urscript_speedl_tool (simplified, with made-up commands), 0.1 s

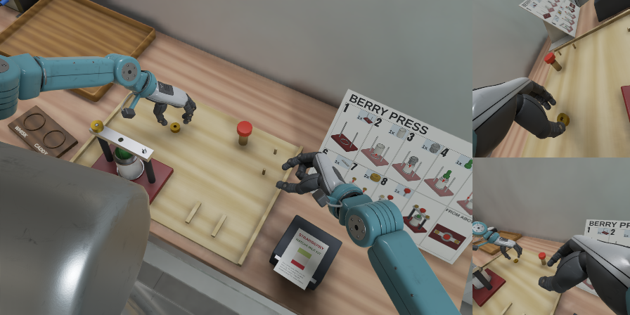R 137 735 402, -71 67 23, 31 0 95, 15, tips 15 25 125, 15 68 126, 7 44 74. L -115 905 654, 0 100 -1, -97 0 -24, 40, tips 15 -20 124, 21 -74 126, 4 -74 125. Camera 960, 4 86 51, 100 -5 0

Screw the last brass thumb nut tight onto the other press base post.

right: speedl(in_tool([0.000, 0.000, 0.000, 0.00, 0.00, 0.00]), a=5)
right: rq_move(214)
right: set_thumb([0.000, 0.000, 0.000])
right: set_index([0.000, 0.000, 0.000])
right: set_middle([0.000, 0.000, 0.000])
left: speedl(in_tool([-0.005, -0.004, 0.079, 0.00, 0.00, 0.00]), a=5)
left: rq_move(149)
left: set_thumb([0.000, 0.000, 0.000])
left: set_index([0.000, 0.000, 0.000])
left: set_middle([0.000, 0.000, 0.000])
